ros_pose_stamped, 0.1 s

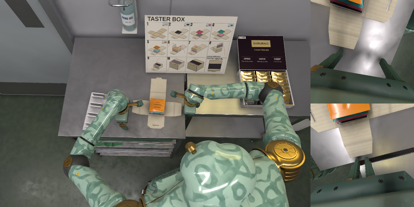R 415 -128 866, 5 8 -100, 91 -42 1, 16. L 480 154 867, -5 -8 -100, -91 41 1, 110. Base. Camera 117 144 1934, 33 -12 -93, -35 -94 0
right_pose: {position: {x: 0.4154, y: -0.1278, z: 0.8664}, orientation: {x: -0.840, y: -0.540, z: -0.041, w: 0.023}}
right_gripper: {position: 0.0157}
left_pose: {position: {x: 0.4802, y: 0.1542, z: 0.8674}, orientation: {x: 0.543, y: -0.838, z: 0.020, w: 0.042}}
left_gripper: {position: 0.1100}
base: {forward: 0.0000, left: 0.0000, turn_left: 0.000}

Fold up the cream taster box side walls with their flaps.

right_pose: {position: {x: 0.4185, y: -0.1209, z: 0.8628}, orientation: {x: -0.839, y: -0.539, z: -0.062, w: 0.038}}
right_gripper: {position: 0.0001}
left_pose: {position: {x: 0.4725, y: 0.1492, z: 0.8639}, orientation: {x: 0.543, y: -0.837, z: 0.023, w: 0.061}}
